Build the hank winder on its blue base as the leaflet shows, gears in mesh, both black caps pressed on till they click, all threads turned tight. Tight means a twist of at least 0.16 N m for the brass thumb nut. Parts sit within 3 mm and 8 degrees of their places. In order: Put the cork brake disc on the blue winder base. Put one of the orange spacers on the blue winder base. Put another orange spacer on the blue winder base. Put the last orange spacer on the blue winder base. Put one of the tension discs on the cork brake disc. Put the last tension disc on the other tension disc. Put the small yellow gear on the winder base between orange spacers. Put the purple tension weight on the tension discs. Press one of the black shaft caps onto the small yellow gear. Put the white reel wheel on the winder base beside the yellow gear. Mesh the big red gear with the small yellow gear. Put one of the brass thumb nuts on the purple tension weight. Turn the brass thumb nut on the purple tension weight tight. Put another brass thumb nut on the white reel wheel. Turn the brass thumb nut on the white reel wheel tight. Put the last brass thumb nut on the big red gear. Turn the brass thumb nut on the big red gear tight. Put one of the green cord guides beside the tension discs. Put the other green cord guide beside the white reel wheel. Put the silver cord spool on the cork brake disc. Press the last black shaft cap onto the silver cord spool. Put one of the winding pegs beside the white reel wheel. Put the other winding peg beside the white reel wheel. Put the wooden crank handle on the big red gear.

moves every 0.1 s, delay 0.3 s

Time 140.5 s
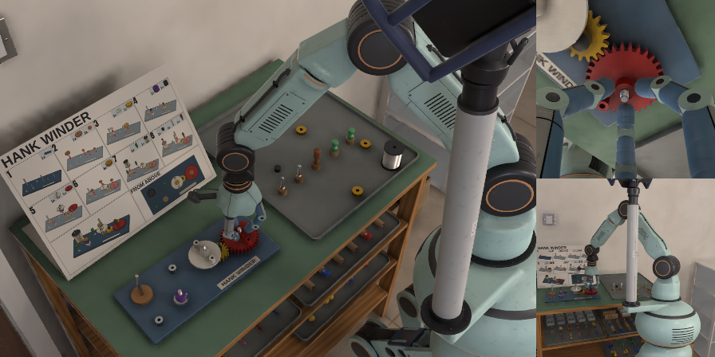C550 R482779451499600499540501592024t500478647i518510647m484509646e541653454

R519492543500466499500
R520499548500462499500
R520500549500461500500
R521500548500461500500
R521500549501461500500
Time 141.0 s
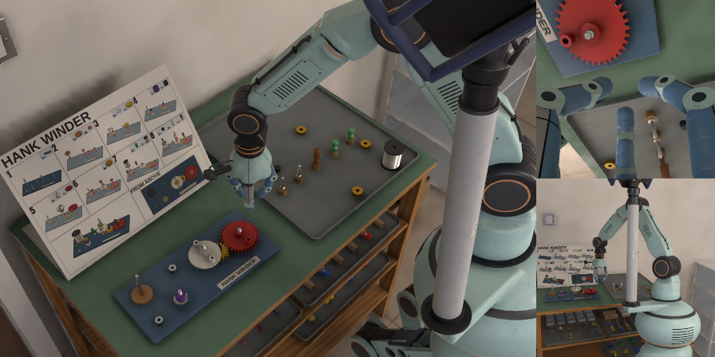C550 R487770465499600499504501600028t500478646i519511646m481511646e550647459

R520500548501461500500
R521500549501461500500
R521500549500460500500
R521500549500460499500
R520500549501461500500
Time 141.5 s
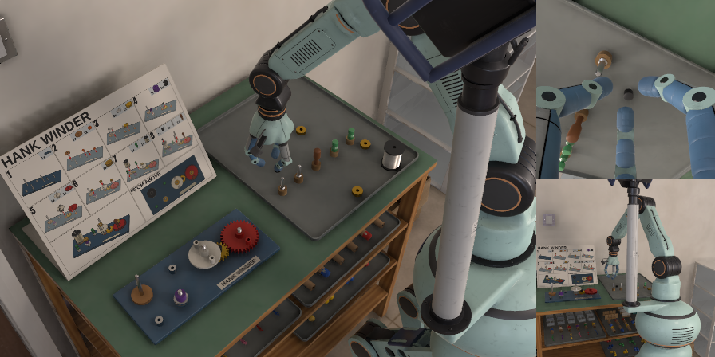C550 R499770494500600499431501572028t500478646i519511646m481511646e556646469

R520501548501461500500
R521504548501461500500
R520509546501463500500
R516520539501469500500
R512530529500476500500
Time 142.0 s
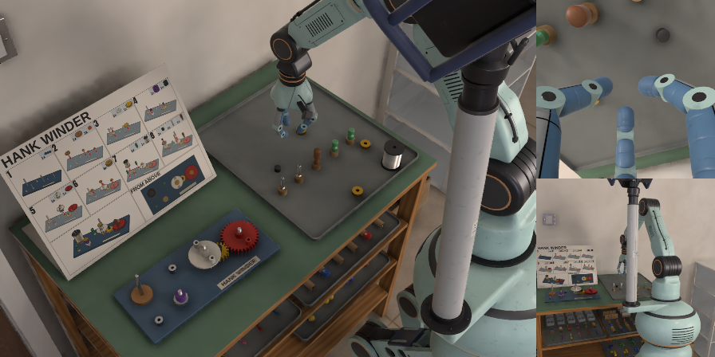C550 R510770521500600499400500507028t500478646i519511646m481511646e560648480

R507529516500486500500
R502520506501494500500
R500510501
hold
R500500500
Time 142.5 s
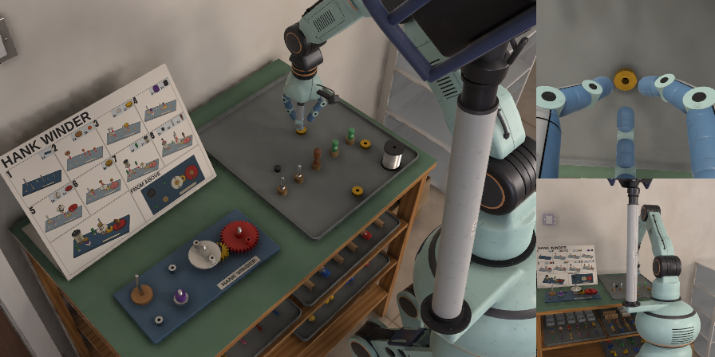C550 R517782537500600499407500464028t500478646i519511646m481511646e559657492

hold
R500500500t500495500i504502500m495503500
R500502499
R500504499m496502500
R500506500
R500508500
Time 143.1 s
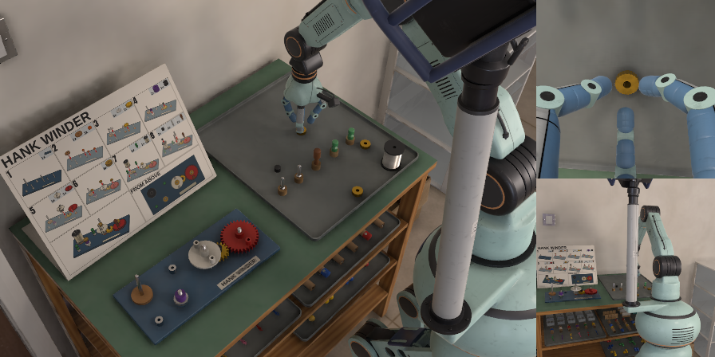C550 R517783537500600500407500463033t500475647i521512646m479512646e558658493

R500510500
R500510500
R500508500
R500505500
hold
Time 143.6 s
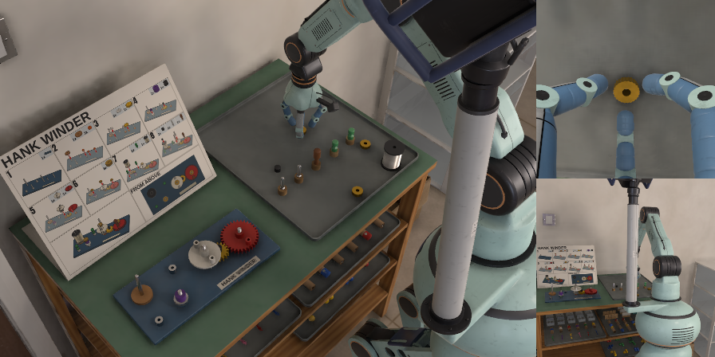C550 R517788537500600500407500463038t500473647i523513647m477513647e557660494

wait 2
Rt500505500i496498500m504498500
hold
Rt500505500i496498500m504498500
Rt500505500i496498500m504498500
Rt500505500i496498500m504498500
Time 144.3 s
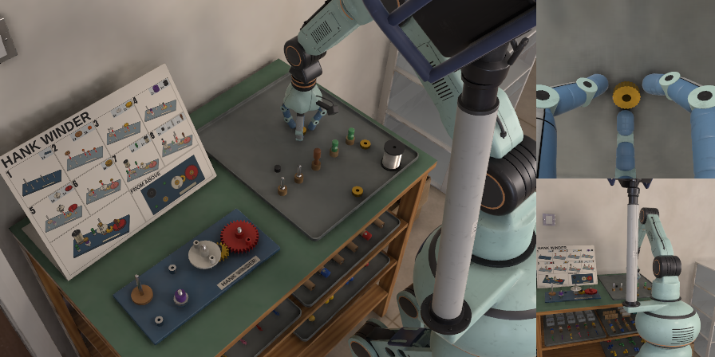C550 R517789537500600500407500463037t500474647i523513647m477513647e556661495

Rt500505500i496498500m504498500
Rt500499500i500500499m504497500
Rt500503499i496498499m503498499
Rt500507497i491495496m508495496
Rt500509496i489494495m509495495
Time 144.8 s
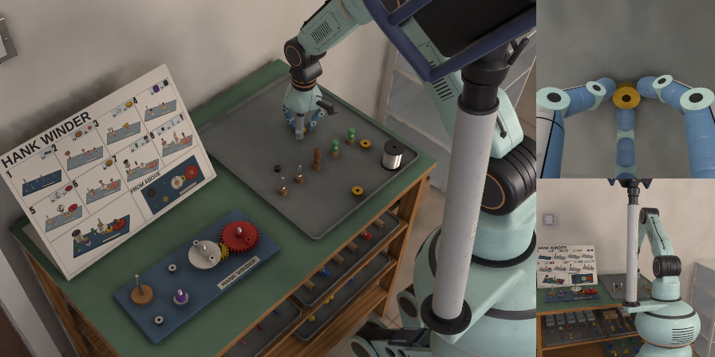C550 R517789537500600500407500463024t500481647i518510647m483510647e556661495

R500495500i490494495
R499487499
R496475492500496500500
R490462482500488500500
R483454468500480500500
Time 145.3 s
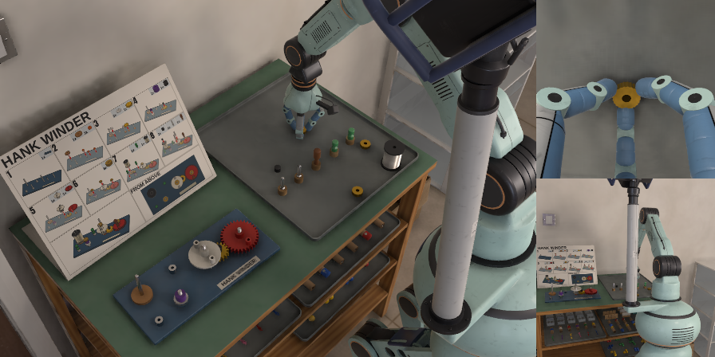C550 R517789537500600500407500463021t500482646i517510646m484509646e556661494

R476453454500472500500i490494495m509494495
R472461446499466500500t500509496i488493494m511493494
R471474444499464500500i487492493m512493493
R470487444499464500500t500510495
R469495442499463499500
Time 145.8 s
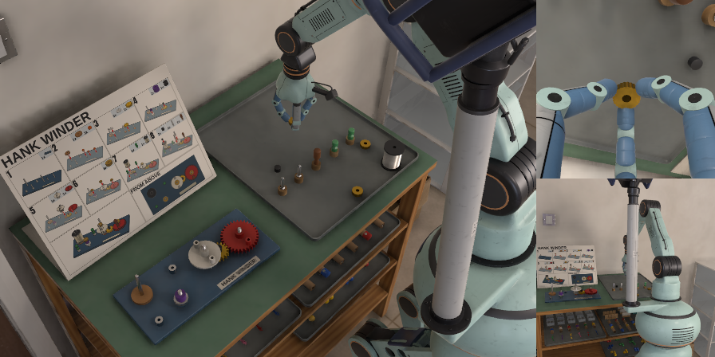C550 R510769524500600501421500439021t500482646i517510646m484509646e561649481

R469499441499463500500i486492493
R470500442499464500500m511492494
R470500443499464500500
R470500443499464501500
R470501442499463501500
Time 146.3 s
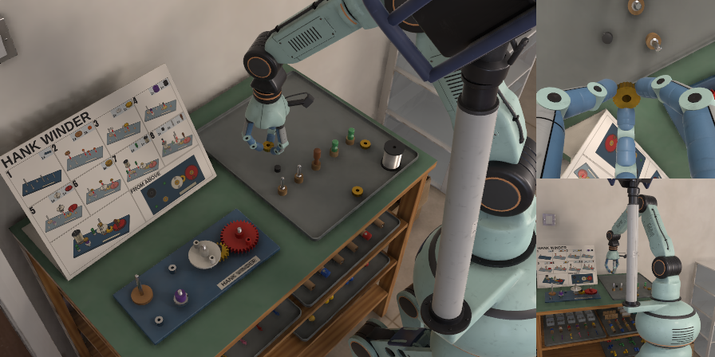C550 R495761493500600501477501403021t500482646i517509646m485509646e558644467

R469500443499463500500
R469501442499464500500
R470501443499465500500
R470500443499464500500
R470500443499464501500
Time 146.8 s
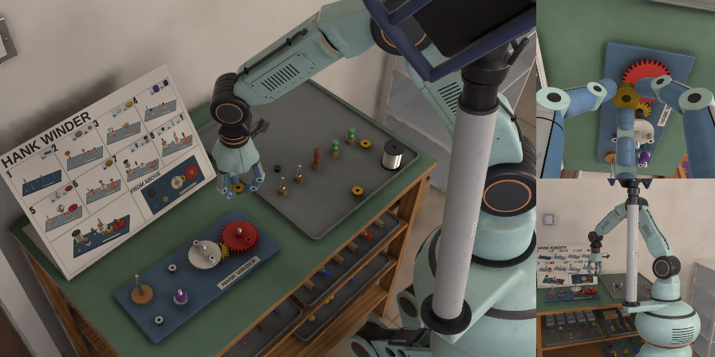C550 R479761461500600501544500410021t500482646i517509646m484509646e548647456

R470501443499464501500
R470502443499464500500
R473509450499468500500
R479521460499475501500
R486526474499483501500
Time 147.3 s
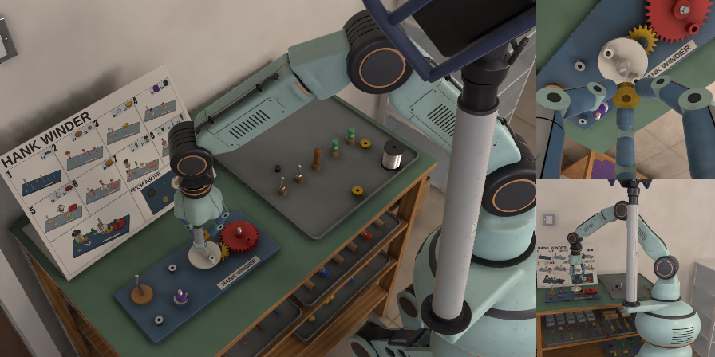C550 R463761430500600501591500458021t500482646i517509646m484509646e537655442

R493522488499492501500
R497514496
R500506500t500509496i489493494m510494495
R500502501t500507497i491494495m508496496
hold
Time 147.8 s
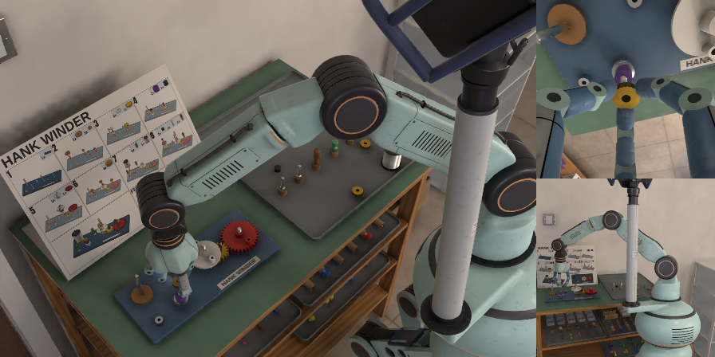C550 R454770411500600500600500497021t500482646i517509646m484509646e528668432

hold
R500501500m508495496
R500502499
R500504499
R500504499
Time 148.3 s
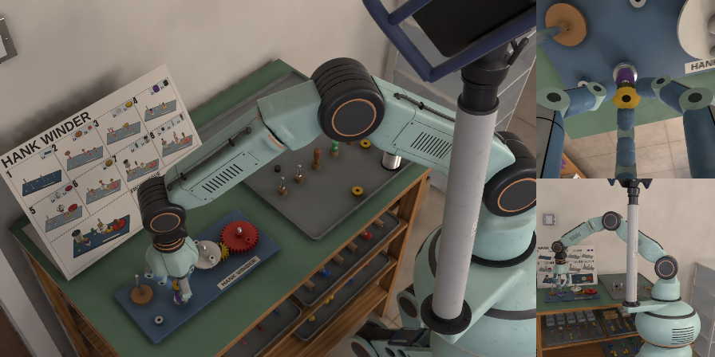C550 R453772411500600500600500497021t500482646i517509646m484509646e527668432

R500504499
R500504500
R500504500
R500504500
R500503500i490495495m507494496
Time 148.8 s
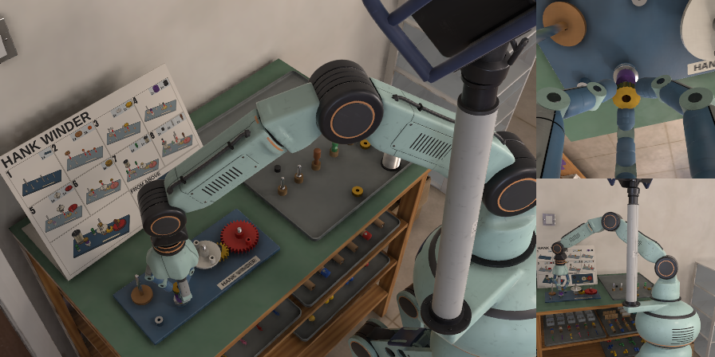C550 R453774410500600500600500497021t500482646i517509646m484509646e527669432

R500503500
R500502500
R500502500
Rt500509496i489494494m510493495
R500500500t500511496i487493494m512492494
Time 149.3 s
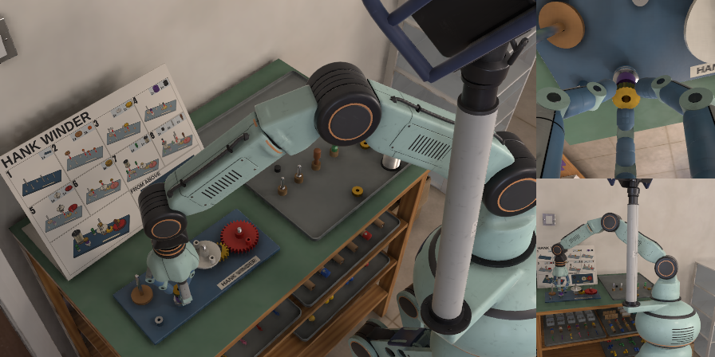C550 R453776410500600500600500497021t500482646i517509646m484509646e526670432

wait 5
R500500500500524500500t500507497i491495496m507494496
R500501500500549500500
R500501500500558500500i490494495m508494496
R500501500500559500500t500509496i488493495m510493495
R500501500500559499500t500510495i487493494m511492494
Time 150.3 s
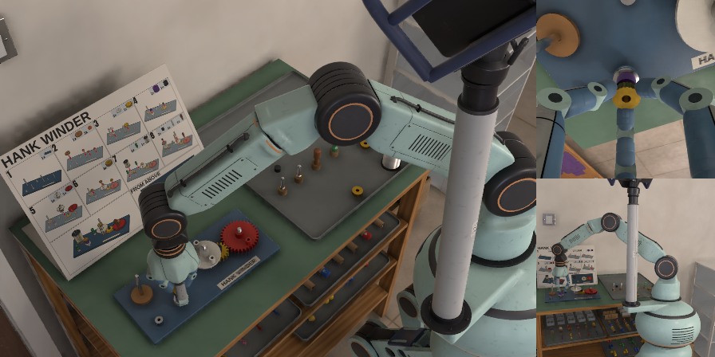C550 R453776410500600500596500474021t500482646i517509646m484509646e526670432

R500500500500559499500t500511495i486493493
R500501500501559500500
R500501499501560500500
R500500499500559500500
R500501500500559500500
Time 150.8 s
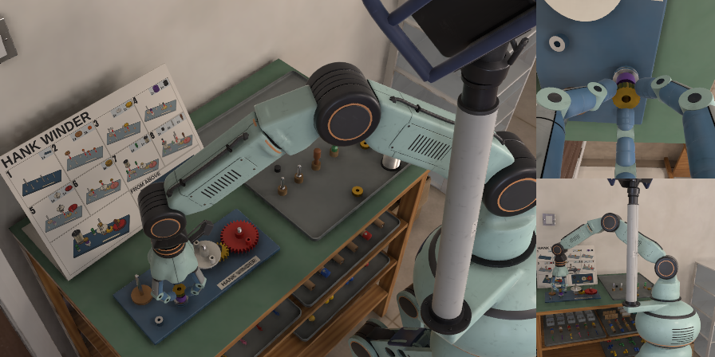C550 R453776411500600500531500405021t500482646i517509646m484509646e526670432

R500501500500559500500
R500500500500560500500
R500500500501558500500
R500501500501559500500
R500501500500559501500
